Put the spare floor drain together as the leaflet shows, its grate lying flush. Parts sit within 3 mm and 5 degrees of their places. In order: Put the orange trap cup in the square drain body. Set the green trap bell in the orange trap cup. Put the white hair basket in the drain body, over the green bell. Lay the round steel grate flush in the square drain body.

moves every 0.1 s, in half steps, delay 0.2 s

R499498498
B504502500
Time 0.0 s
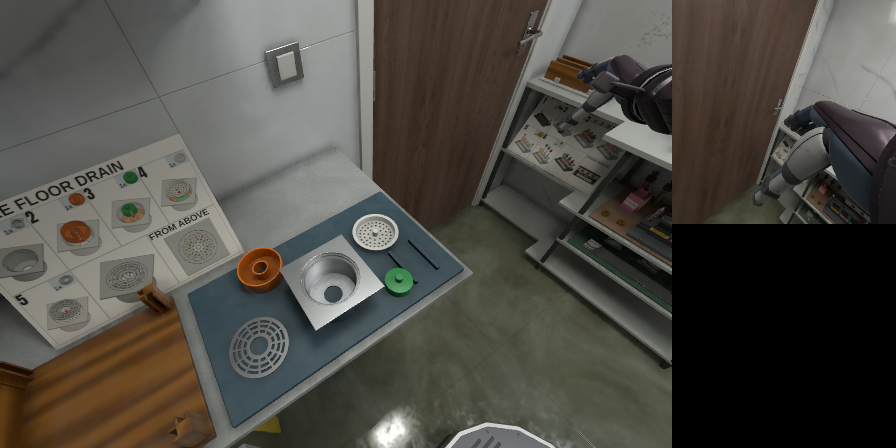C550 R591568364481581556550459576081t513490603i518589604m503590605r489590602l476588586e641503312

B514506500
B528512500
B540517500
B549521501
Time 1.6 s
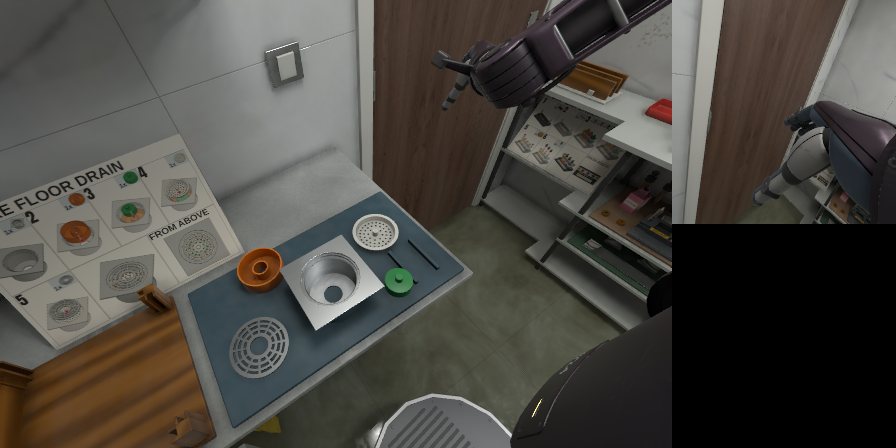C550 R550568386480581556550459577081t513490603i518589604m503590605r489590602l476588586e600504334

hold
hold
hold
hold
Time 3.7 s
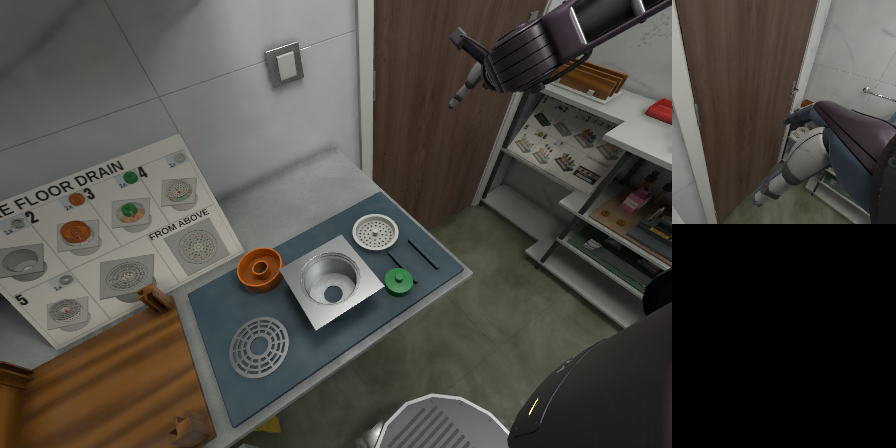C550 R558572388467582547571489570081t513489603i520589604m505590605r492534556l482533550e613507333

R519540485450548593500e596568488
R499538480444550605500e594584488
R476528481439554615500e586600492
R452514482432554623500e573616497
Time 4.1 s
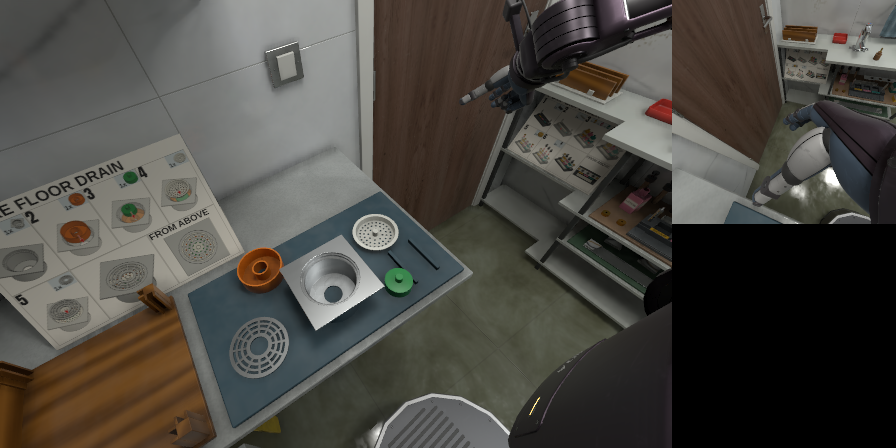C550 R563579386440570538579542545081t513489603i520589604m505590605r492534556l482533550e627516331

R433498488426552628500e555630504
R419480496420550633500e539646510
R410464504412546632500e512650518
R401452511403540631500e483652530
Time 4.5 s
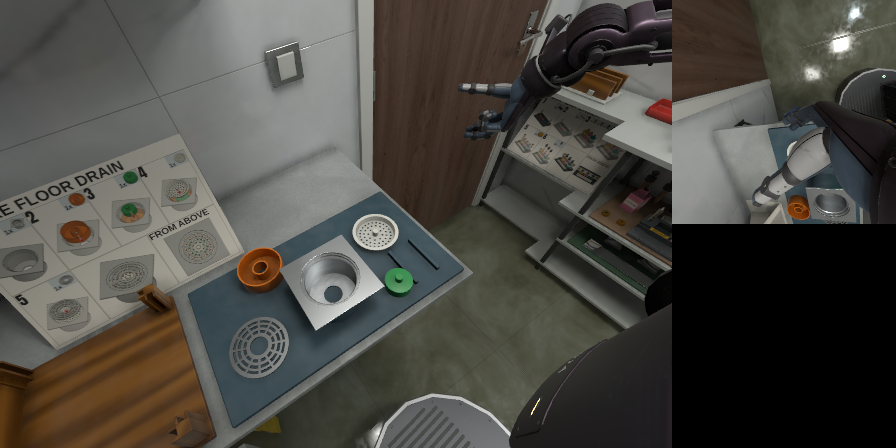C550 R555581383414526544524597490081t513489603i520589604m505590605r492534556l482533550e642537330

R397444520395534627500e457644535
R390440520389526620500e429632543
R384444520383514609500e404616547
R372452511381504598500
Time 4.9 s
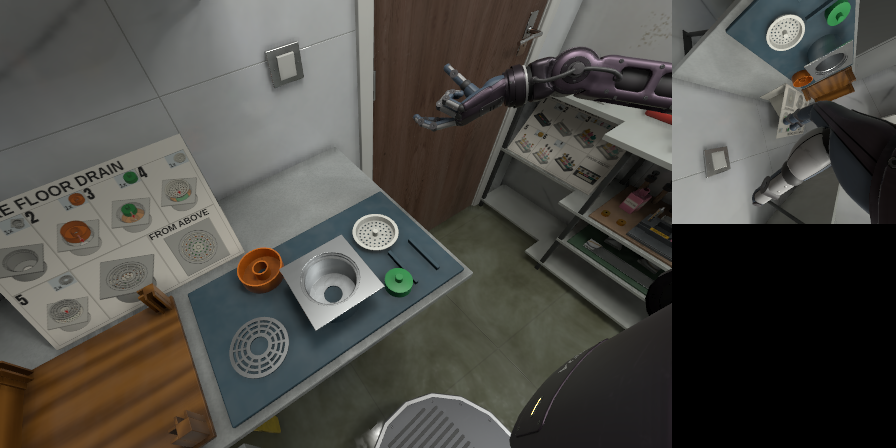C550 R536569387429486569432541439081t513489603i520589604m505590605r492534556l482533550e636572338

R359466502381496582500
R342484484381490563500
R330508463383486544500e347536535
R324536440390486523500e348522523
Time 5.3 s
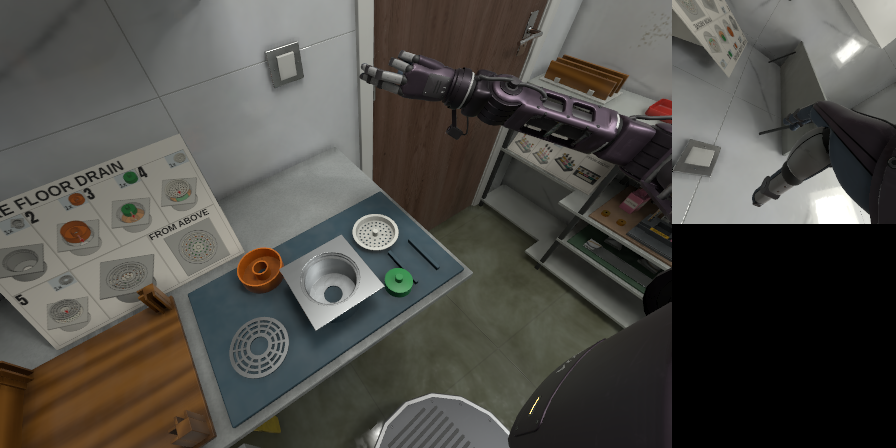C550 R514562389436501577431455444081t513489603i520589604m505590605r492534556l482533550e619585345

R322568415395486501500
R336590394410488481500
R358606381422490465500e373478500
R386612374438494455500e387470494
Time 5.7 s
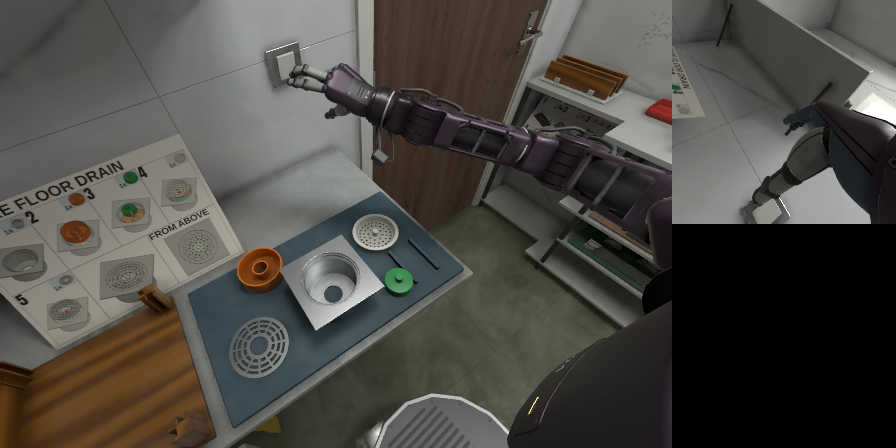C550 R480569379427540555447416492081t513489603i520589604m505590605r492534556l482533550e589589351

R418606378454496450500e401466490
R446594389467498450500e416468486
R467580406476498455500e430472485
R481564423484500461500e443476484
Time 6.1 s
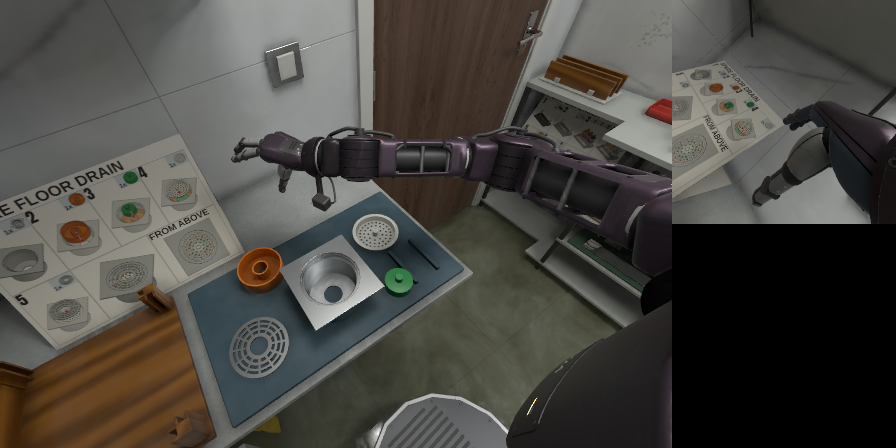C550 R457591355441577525427436523081t513489603i520589604m505590605r492534556l482533550e566585349

R492548442490500469500e456480487
R497530461495502478500e472484492
R501516479
R500506490499500496500
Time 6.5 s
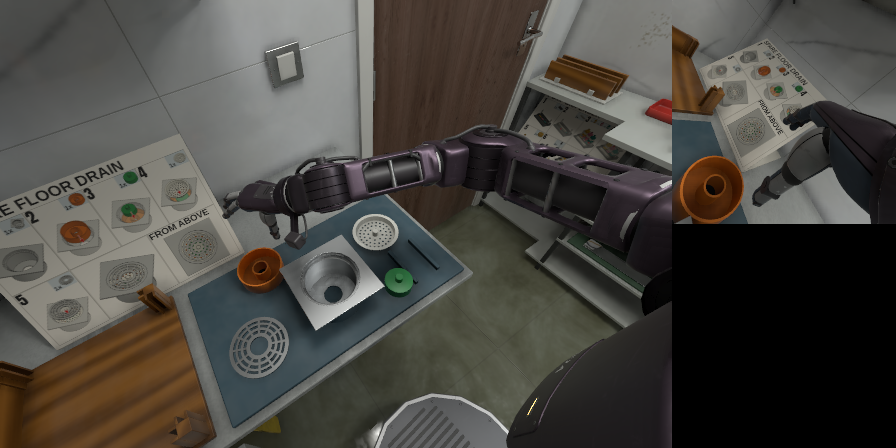C550 R453606339464592514413461530081t513489603i520589604m505590605r492534556l482533550e554580346

hold
hold
R500498497
hold
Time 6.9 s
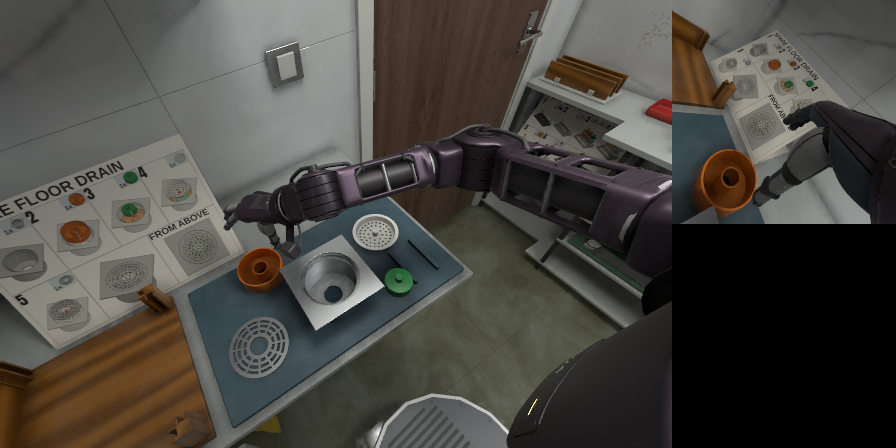C550 R453608337469594513411466531081t513489603i520589604m505590605r492534556l482533550e552579346

hold
R501496494
hold
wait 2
R496512498498500494500t500508501i500490501m500492500
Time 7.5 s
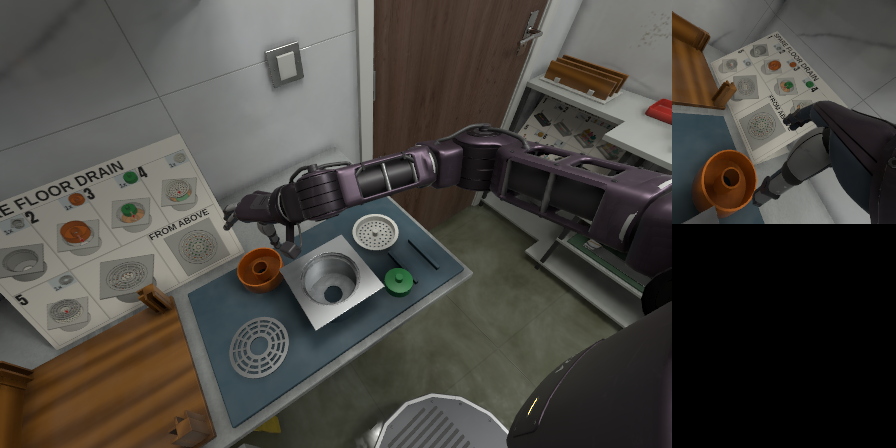C550 R453608336469594513411466531081t513489603i520589604m505590605r492534556l482533550e552579346

R492528499494500487500t500512501i500485501m500488500
R486548501492500478500t500513501m500488500
R481560502490500472500t500512500i500490500m500488500
R478570502487500469500t500505500i500495500m500495500
R476572502487500469500t500505500m500495500
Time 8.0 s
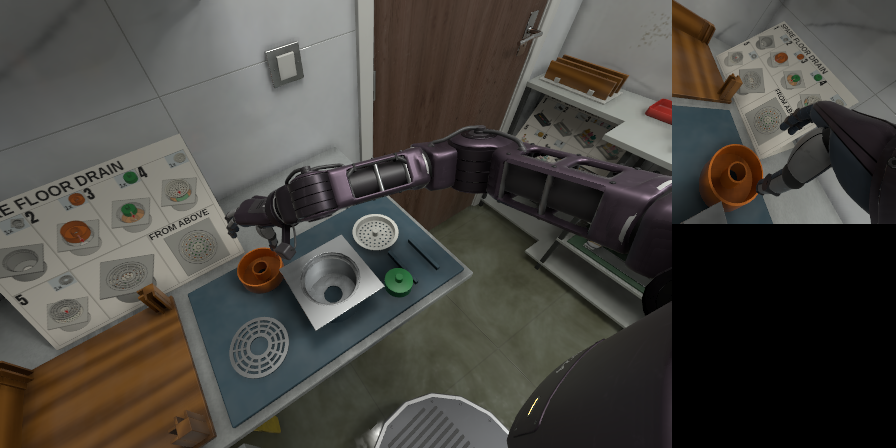C550 R451614337478597509408477532062t513502605i520575605m505578605r492534556l482533550e547579343

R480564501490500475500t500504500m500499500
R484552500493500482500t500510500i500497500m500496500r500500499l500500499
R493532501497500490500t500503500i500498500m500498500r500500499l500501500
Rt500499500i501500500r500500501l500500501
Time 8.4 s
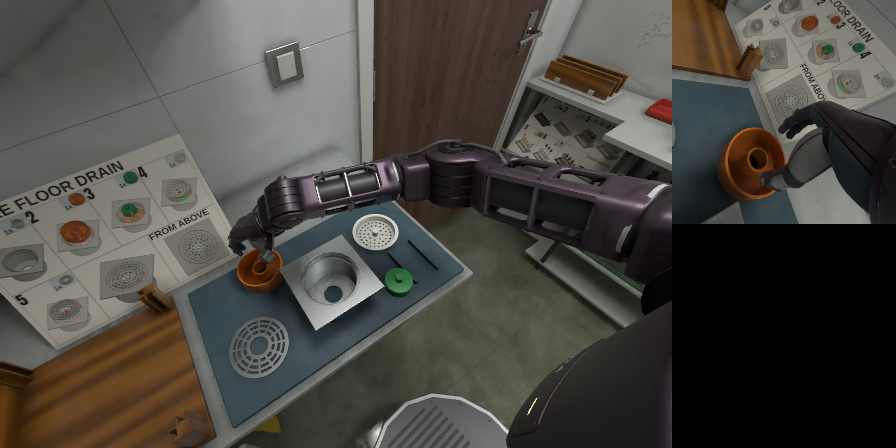C550 R448626337496600502406496533052t513507605i520571605m505572605r492534556l482533550e539580337

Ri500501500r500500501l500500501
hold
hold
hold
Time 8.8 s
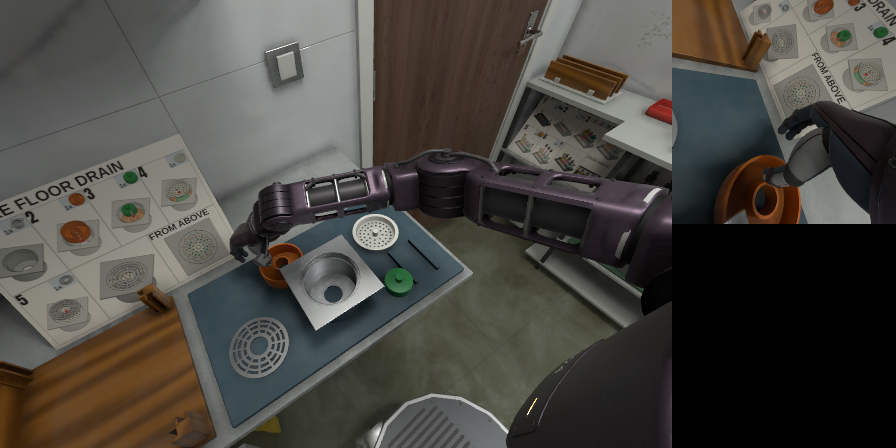C550 R447631338501600500405501533048t513510605i520570605m505570605r492534556l482533550e536581334

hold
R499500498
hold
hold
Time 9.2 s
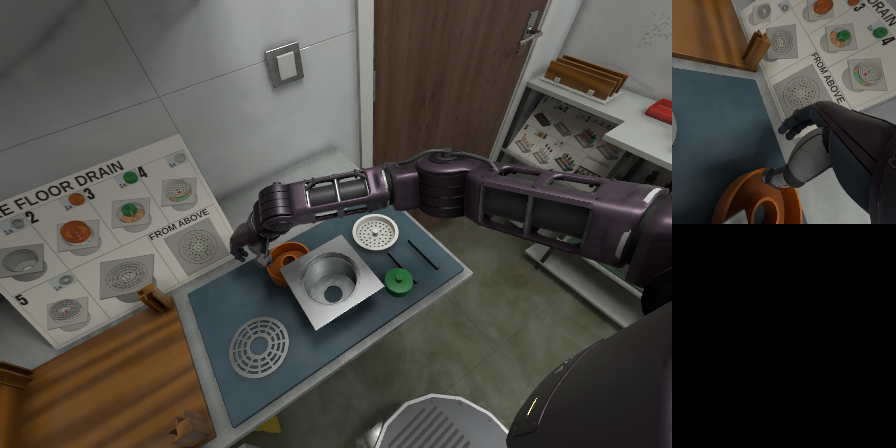C550 R447631338500600500406500533049t513509605i520570605m505570605r492534556l482533550e536581334

hold
R506496498500494500500
R510492500500486500500
R517488502500476500500e519490520
R520486502501470502500e525492524
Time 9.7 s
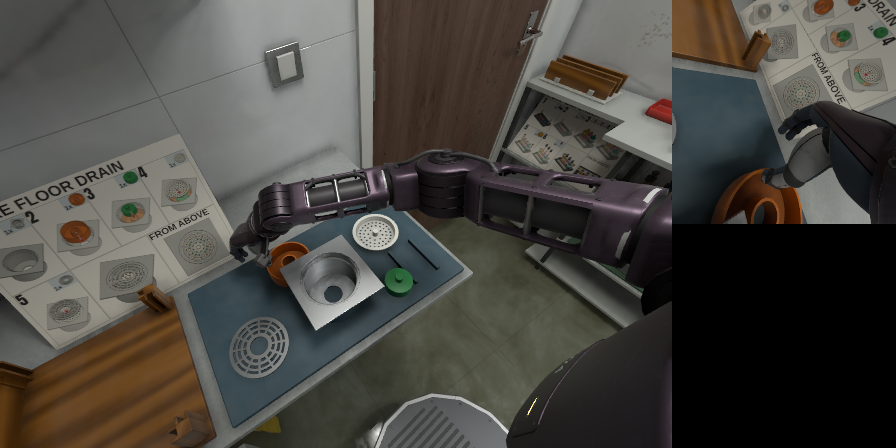C550 R447631338500600500405500532049t513509605i520570605m505570605r492534556l482533550e536581334

R524486501500466500500e527492524
R524484501498464501500e523494522
R525484503498462501500
R525486503500462500500
